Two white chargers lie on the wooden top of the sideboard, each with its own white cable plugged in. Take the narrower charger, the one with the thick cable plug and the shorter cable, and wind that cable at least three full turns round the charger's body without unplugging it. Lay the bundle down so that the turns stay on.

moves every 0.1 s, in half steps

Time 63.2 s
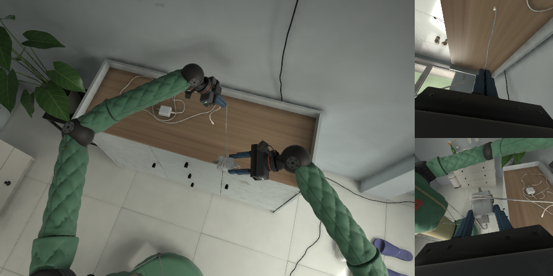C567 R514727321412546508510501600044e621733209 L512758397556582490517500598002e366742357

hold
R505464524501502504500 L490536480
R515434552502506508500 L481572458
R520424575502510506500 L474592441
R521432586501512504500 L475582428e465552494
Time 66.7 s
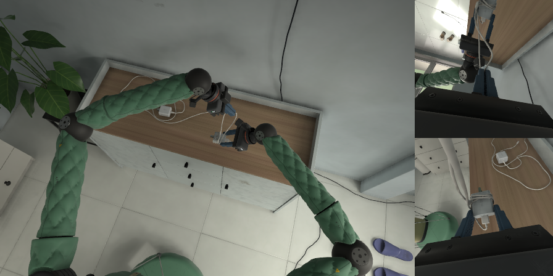C567 R511783368427565519525500597044e609743245 L519733374557582490517500599002e370729356

R498498501
hold
hold
hold
hold
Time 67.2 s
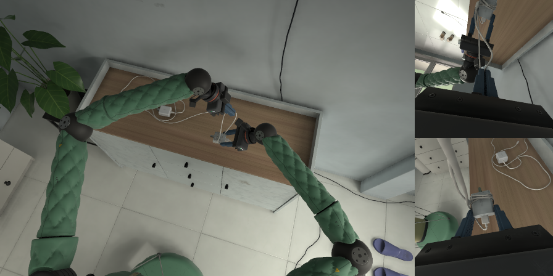C567 R511783369427565519525500597044e609743245 L519734374557582490517500599002e370729356

hold
hold
hold
hold
R496494495501500502500 L499500504
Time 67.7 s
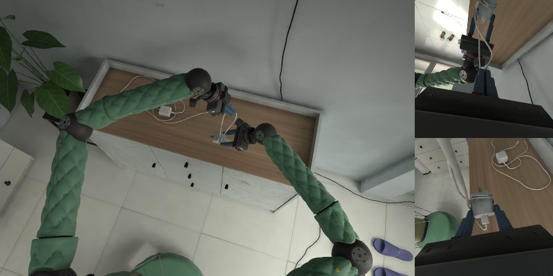C567 R511783369427565519525500597044e609743245 L519734374557582490517500599002e370729356

R485484471502498508500 L511516532499500498500
R476470447503498512500e512512471 L522538562
R477458436504496513500e517504464 L522560577499500496500
R485446442503496516500 L513572573501500496500e532550501
R497436453503498516500 L499586563501500496500e519560501
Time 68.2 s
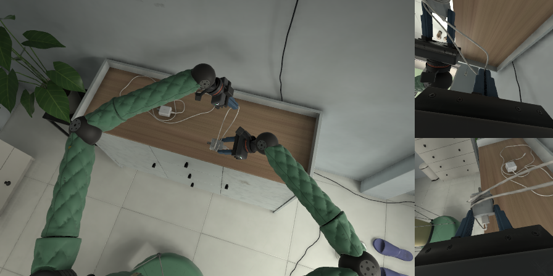C567 R507775356420557519523500597044e613743237 L524747390559580489517501598002e376737357

R507422467504498515500 L492584550501500496500e504554499
R515422479504498513500 L480596533
R522422496502498514500 L475590520501498496500
R529430512502500514500 L469584501
R535438527504502513500 L465582487499500496500e467560495
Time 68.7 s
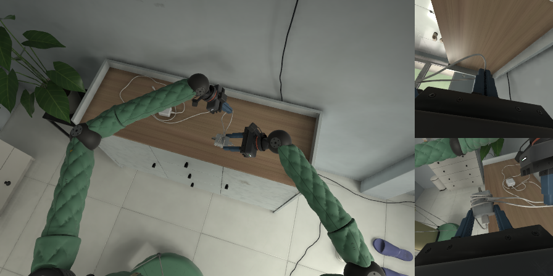C567 R513756355413546520523500597044e615742230 L518771396561579490517500599002e370751356

R538450543503502510500 L463568473e465552494
R539460555502502506500 L462562461499500496500e460548493
R535474569501504504500 L463548452e458542491
R530488575500504500500 L467538445499502496500e462532492
R522502577498504494500 L476522440e473526493
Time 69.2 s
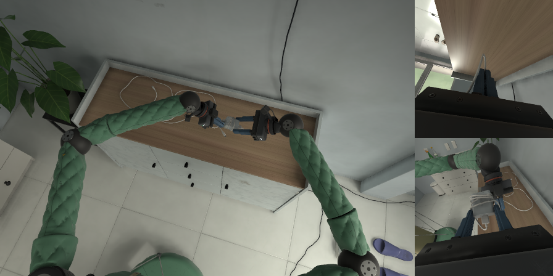C567 R522750371412543522525501597044e612742238 L510785385563577489517500598002e357760354

R517512578499502490500 L483510440
R509526574499502488500 L490496445
R506538569497502484500 L494486452500500500500
R501550560496502480500 L500474458
R496558551493500477500 L503466466
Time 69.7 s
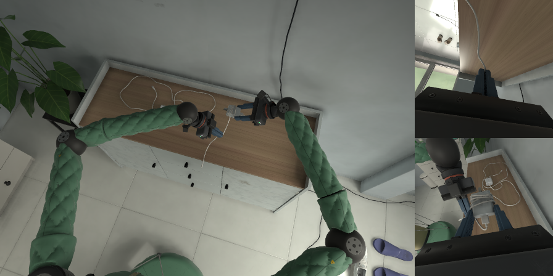C567 R525758388418553522526500597044e604741254 L509784373563576489517500599002e352761354

R495566539493500475500e463492561 L503458476
R495562526495502476500e470492546 L503456489
R497538511497502484500 L503468495
R497512503
hold
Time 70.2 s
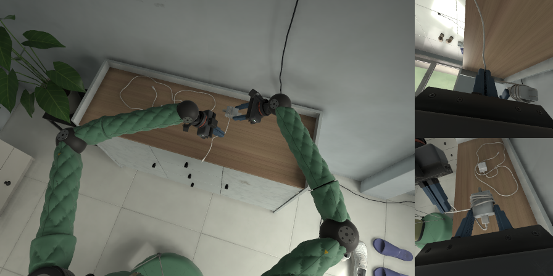C567 R524771394427566519526500597044e600738261 L510776370563577489517500598002e353757354

hold
hold
hold
R497494497 L497496497
hold
